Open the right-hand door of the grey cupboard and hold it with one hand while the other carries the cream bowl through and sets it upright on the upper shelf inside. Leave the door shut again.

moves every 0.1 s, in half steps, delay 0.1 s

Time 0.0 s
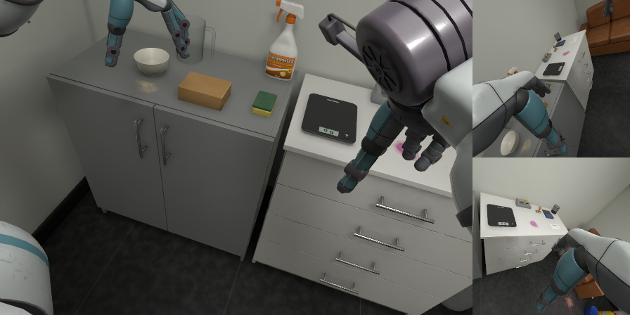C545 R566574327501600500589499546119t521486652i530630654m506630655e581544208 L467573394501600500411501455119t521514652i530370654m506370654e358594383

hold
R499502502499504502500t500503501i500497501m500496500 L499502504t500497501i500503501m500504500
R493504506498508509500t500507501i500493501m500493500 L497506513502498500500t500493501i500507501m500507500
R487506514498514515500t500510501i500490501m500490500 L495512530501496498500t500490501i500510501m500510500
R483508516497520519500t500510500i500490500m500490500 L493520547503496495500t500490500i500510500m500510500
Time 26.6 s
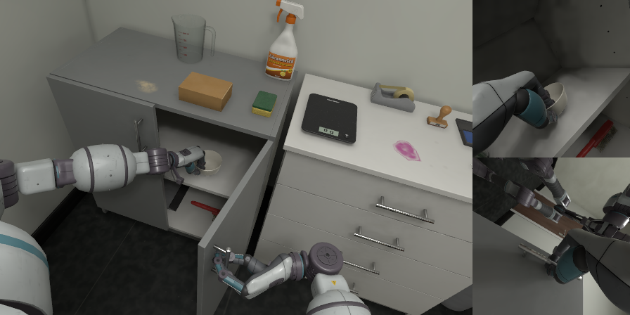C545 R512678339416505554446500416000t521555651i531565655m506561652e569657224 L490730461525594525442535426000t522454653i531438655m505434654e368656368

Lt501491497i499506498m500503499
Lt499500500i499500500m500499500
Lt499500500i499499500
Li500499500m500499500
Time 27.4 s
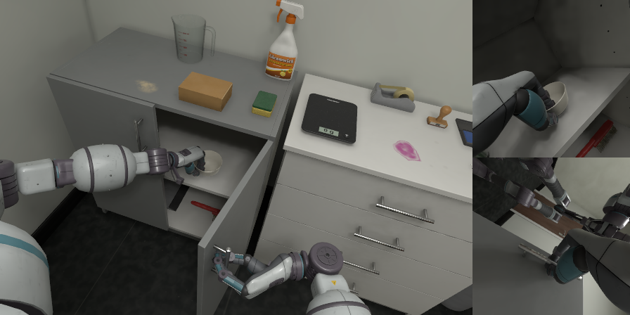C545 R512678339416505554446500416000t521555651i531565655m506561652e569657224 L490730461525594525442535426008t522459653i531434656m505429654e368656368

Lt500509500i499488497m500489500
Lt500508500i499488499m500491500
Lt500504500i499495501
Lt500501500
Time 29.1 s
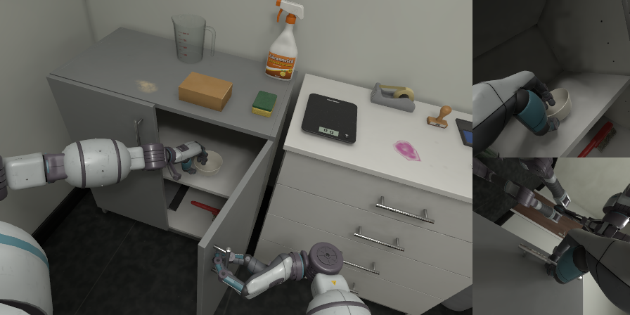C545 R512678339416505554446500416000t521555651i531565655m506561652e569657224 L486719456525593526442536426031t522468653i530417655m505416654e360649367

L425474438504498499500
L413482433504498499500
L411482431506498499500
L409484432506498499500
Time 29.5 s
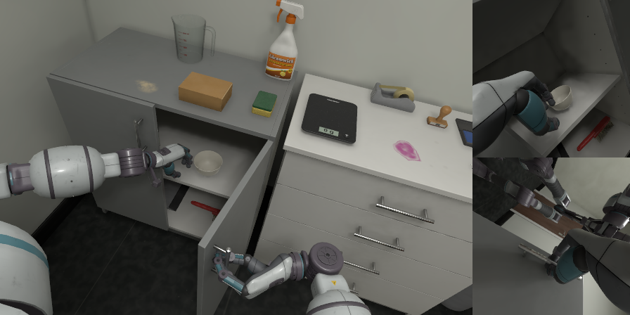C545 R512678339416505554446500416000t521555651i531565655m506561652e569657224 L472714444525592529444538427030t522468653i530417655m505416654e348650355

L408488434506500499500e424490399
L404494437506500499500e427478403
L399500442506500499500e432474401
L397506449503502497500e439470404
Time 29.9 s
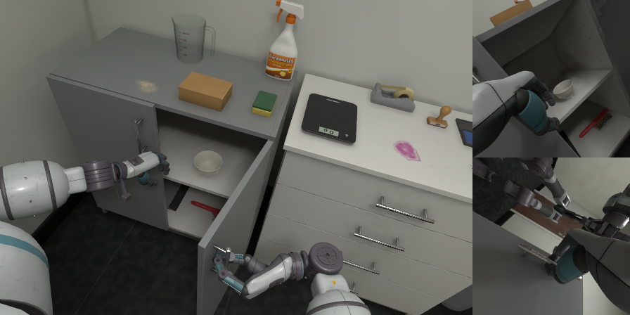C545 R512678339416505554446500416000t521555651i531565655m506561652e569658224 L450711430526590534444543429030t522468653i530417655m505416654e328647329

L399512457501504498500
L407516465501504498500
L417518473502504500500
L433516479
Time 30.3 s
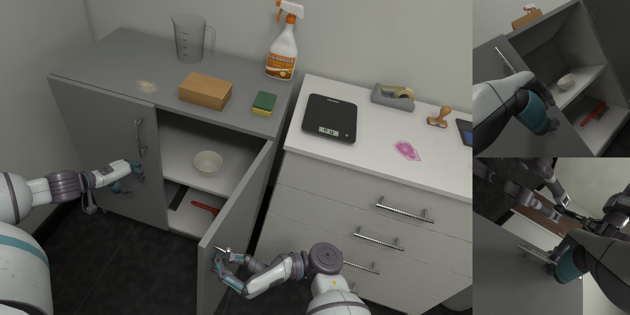C545 R512678339416505554446500416000t521555651i531565655m506561652e569658224 L430714422529589535443545431030t522468653i530417655m505416654e319640313

L447514484500502498500
L465510490
L478508495500502500500
L491504498
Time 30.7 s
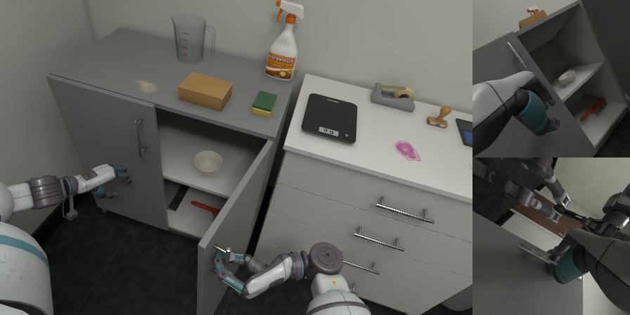C545 R512678339416505554446500416000t521555651i531565655m506561652e569658224 L422716419530589535443546432030t522468653i530417655m505416654e316636308

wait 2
Rt505525488
R501500506
R494500508500502500500
R482498513500504500500t504525489
R466498521500510500500
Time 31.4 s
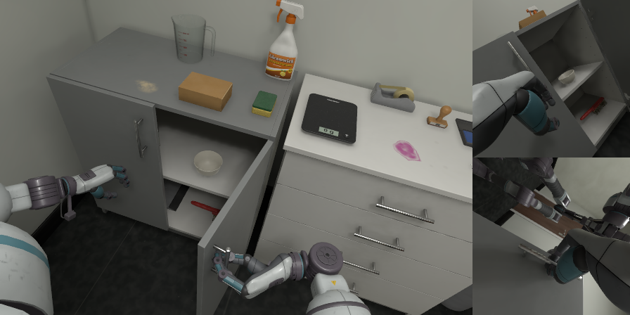C545 R511678339417505555445499416000t521555651i531565655m506561652e569658223 L422716419530589535442546432030t522468653i530417655m505416654e316636309

R448498531502516500500t504525488
R430498542502522500500i497474489e487518497
R418498553500526500500m501494497
R415498564500528500500i497473488
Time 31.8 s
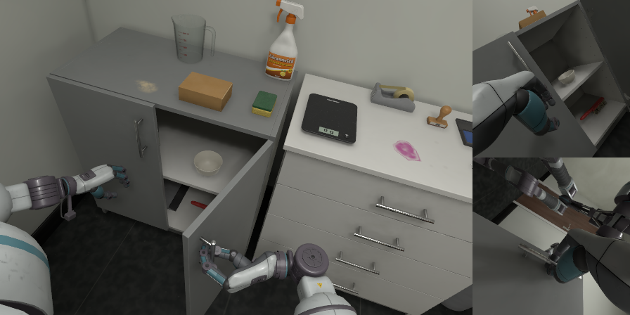C545 R500678346424505565435500424000t521556651i531566656m506561652e566663222 L422716419530589535442546432030t522468653i530417655m505416654e316636309

R417498572500530498500m500494497
R422498577500530498500
R427498582502530500500
R433498587502530500500t505525488
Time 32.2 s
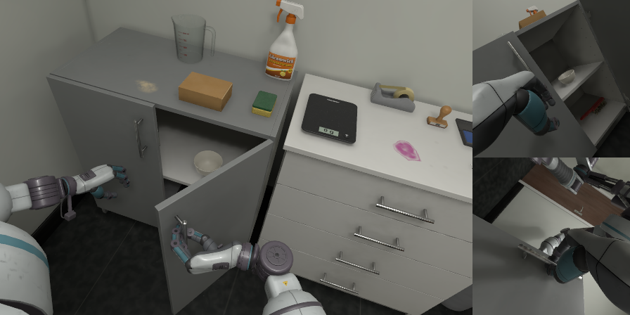C545 R482679360439506579421499439000t521556651i531566656m506560652e559669227 L422716419530589535442546432030t522468653i530417655m505416654e316636309

R438498590500532498500
R443498594500532498500
R450498597500530500500 L500500500
R455498602500530500500
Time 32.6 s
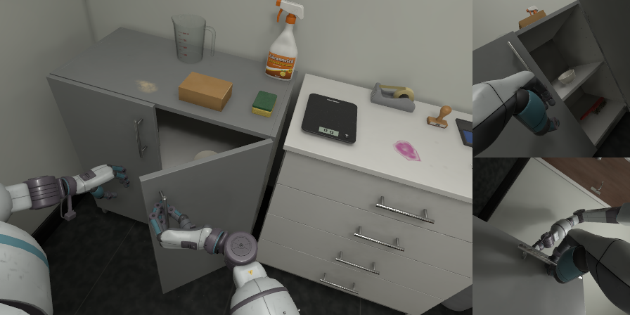C545 R469679379458505590409500458000t521556651i531566656m506560652e550672237 L422716419530589535442546432030t522468653i530417655m505416654e316636309

R461498602500532498500
R468498605500532498500
R474498605500530498500
R482498603500530498500t505526488
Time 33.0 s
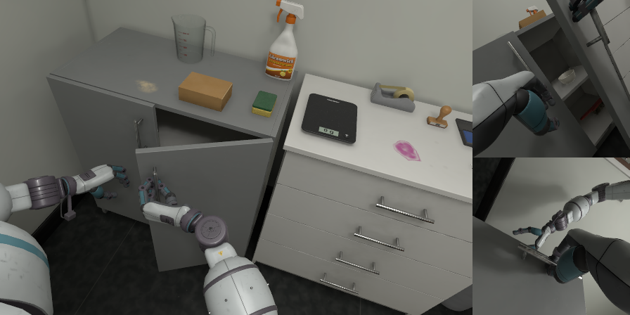C545 R462679400478505597403499478000t521556651i531566656m506560652e540671252 L422716419530589535442546432030t522468653i530417655m505416654e316636308

R488498600500528498500
R494498592498526500500
R498498583498524500500t506526488
R504498573500522498500
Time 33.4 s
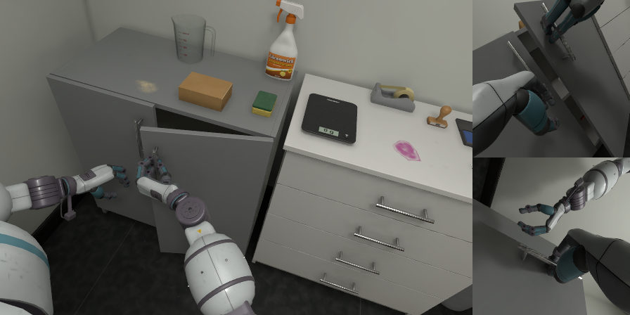C545 R460679420496505600400499496000t521556651i531565656m506560652e530668265 L422716419530589535442546432030t522468653i530417655m505416654e316636308

R506498565500518498500
R508498556500516498500
R507498546500514498500
R507498537500512500500
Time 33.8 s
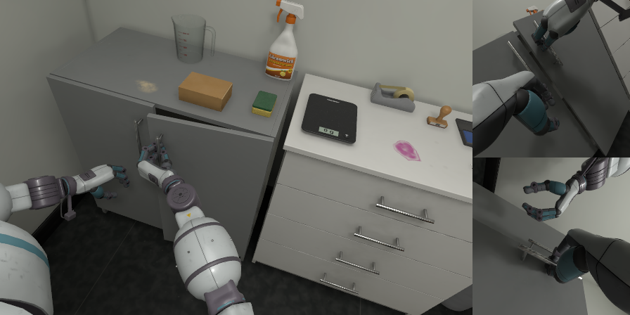C545 R461679433509505600400500509000t521556651i531566656m506560652e523665273 L422716419530589535442546432030t522468653i530417655m505416654e316636308

R507500527498508500500
R505500519
R505500511500504498500
hold
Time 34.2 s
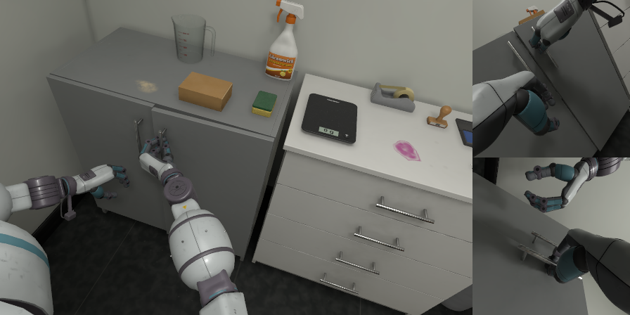C545 R462679438513505599401500514000t521556651i531566656m506560652e519664276 L422716419530589535442546432030t522468653i530417655m505416654e316636308

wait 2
Rt503514495i498486495m501497499
Rt500499500i500499500m500499500
R502498500i501500500m500501500
Ri500499500
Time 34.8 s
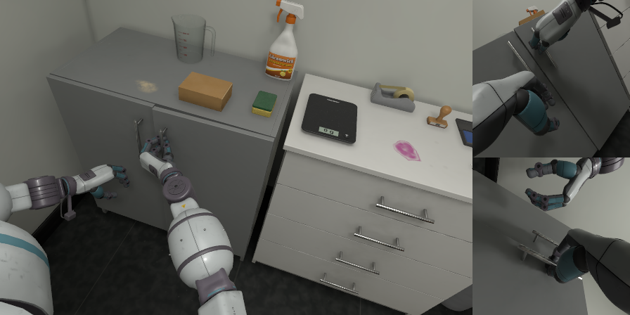C545 R462679439515505599401500515000t521554652i531568656m506560652e519663276 L422716419530589535442546432030t522468653i530417655m505416654e316636308

Rt500500499i499500500m500502500
R501500498t500499500i500501500
Rt499495500i500506500m500505500
Rt499490501i499508497m500510501
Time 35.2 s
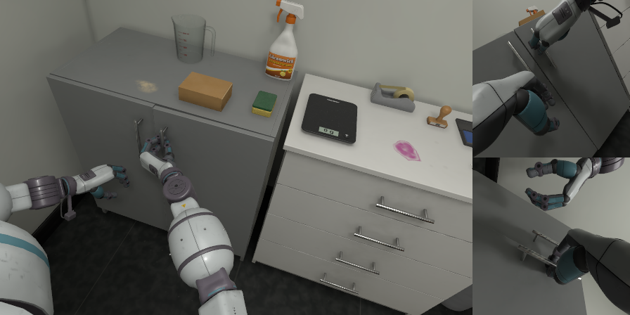C545 R462678439515505599401500515000t522553651i531570657m506562652e519663276 L422716419530589535442546432030t522468653i530417655m505416654e316636308

Rt499484501i499511496m500514502
Rt500484501i499513496m500514502
Ri500508500m500511502
Rt500496501i500502501m500506501
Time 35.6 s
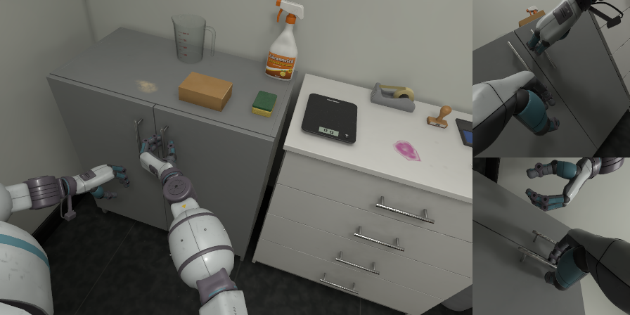C545 R462679438515505599401500515025t521535653i530582653m506578654e519663276 L422716419530589535442546432030t522468653i530417655m505416654e316636308

hold
hold
hold
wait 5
R499500496
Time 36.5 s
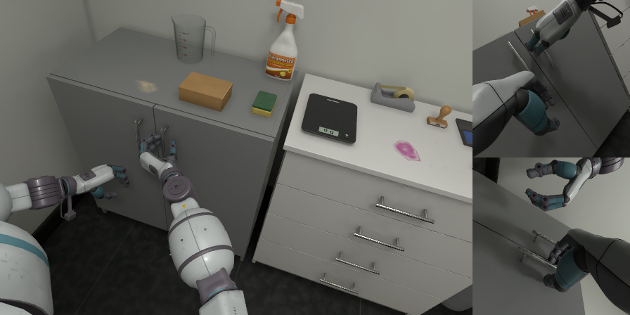C545 R462678439515505599401500515029t521533654i530582654m506582655e519663276 L422716419530589535442546432030t522468653i530417655m505416654e316636308

R498500492
R498500484
R496500474
R495496462
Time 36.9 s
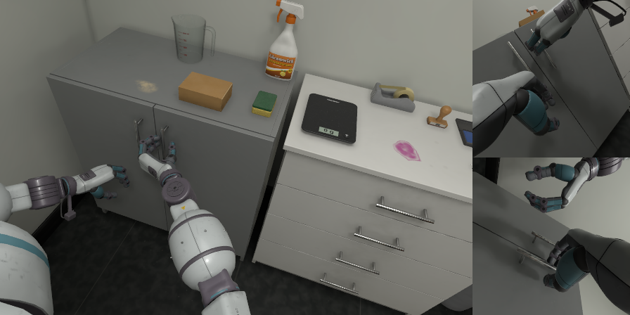C545 R462678435515505599401500515029t521533654i530582654m506582655e523662274 L422716419530589535442546432030t522468653i530417655m505416654e316636308

R494490452
R492478442
R490468434
R490464433e571442487
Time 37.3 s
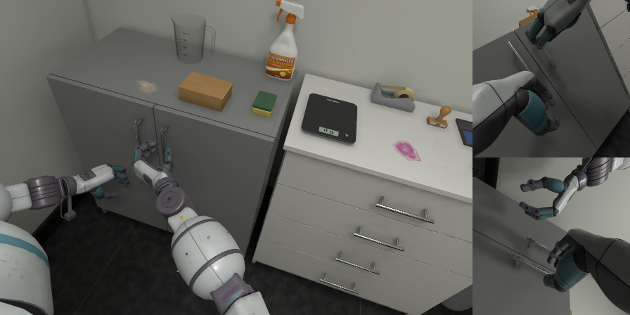C545 R460674424515505599401500515029t521533654i530582654m506582655e538652272 L422716419530589535442546432030t522468653i530417655m505416654e316636308

R491464436e555460482
R491466447e540476480
R494470458500498500500e529486483
R495478470e519496485
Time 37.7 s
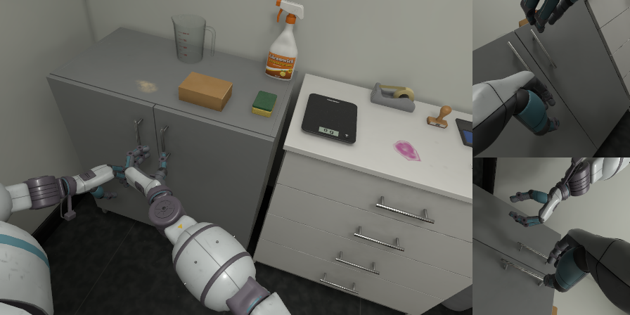C545 R458667412515505599401500515029t521533654i530582654m506582655e548645268 L422716419530589535442546432030t522468653i530417655m505416654e316636308

R497486480e510502489
R498492490e502504493
Re500504498
hold
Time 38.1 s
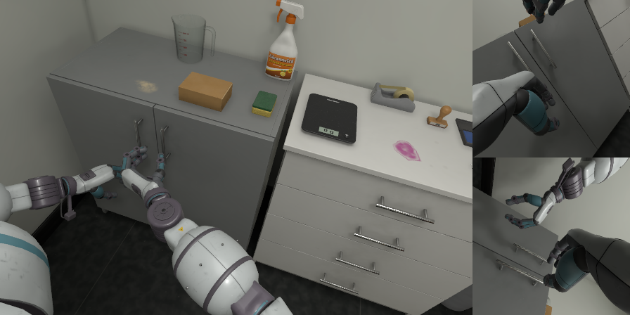C545 R458665410514505599401500514029t521533654i530582654m506582655e549645267 L422716419530589535442546432030t522468653i530417655m505416654e316636308

hold
hold
hold
hold
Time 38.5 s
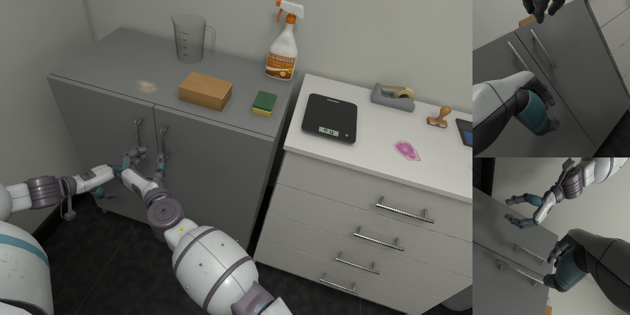C545 R458665410514505599401500514029t521533654i530582654m506582655e549646267 L422716419530589535442546432030t522468653i530417655m505416654e316636308

hold
hold
hold
hold
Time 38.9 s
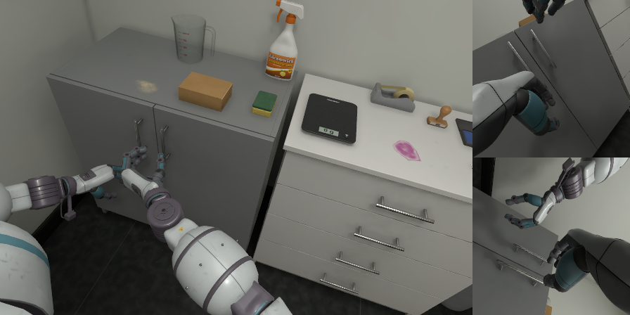C545 R458665410514505599401500514029t521533654i530582654m506582655e549646267 L422716419530589535442546432030t522468653i530417655m505416654e316636308

done
